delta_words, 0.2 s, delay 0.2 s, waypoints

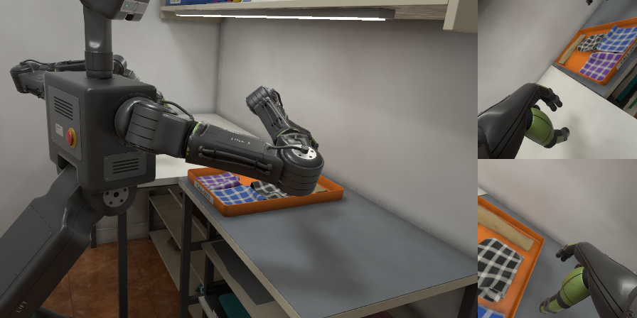R 190 354 1133, 14 99 6, 92 -16 36, 89, tips 15 -5 124, 23 99 125, 7 99 125, -10 40 66, -21 39 60. L -279 331 1436, 12 99 12, -98 14 -15, 40, tips 15 -19 124, 24 -74 125, 7 -74 126, -10 -40 66, -21 -39 60. Base. Camera 1318, 2 30 95, 100 -7 0

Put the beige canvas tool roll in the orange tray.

R left 10 up 14 near 75 tipaway 0 close 1t500500500i500500500m500500500r500500500l500500500 L away 1 tipaway 0t500499500i501501501m500500500r500500499l500500500 B500500500
